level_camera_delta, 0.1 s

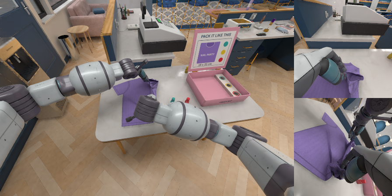R 52 560 370, 39 92 7, -12 -2 99, 1, tips 22 50 151, 30 71 153, 6 71 154. L -5 537 624, 54 84 10, 34 -11 -93, 0, tips 22 -50 151, 30 -68 153, 6 -70 153. Base. Head -5 50. Camera 622, 0 77 64, 100 0 0

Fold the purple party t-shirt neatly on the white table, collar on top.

R495503499500500498499t500502499i500497499m500499500 L492506499499498496500t501497499i500502499m500499500 B500500500 E500500
